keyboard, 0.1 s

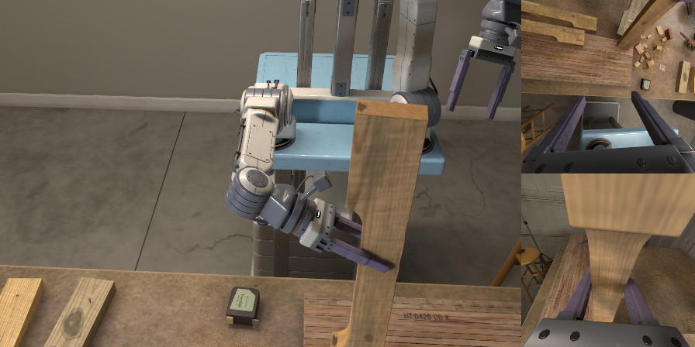R 201 686 691, 90 39 -19, -20 0 -98, 42. L 425 601 1018, -23 92 -31, -96 -27 -10, 80. Camera 2039, 0 60 80, 100 0 0

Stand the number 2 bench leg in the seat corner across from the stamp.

R> d1 f2 s1 z10
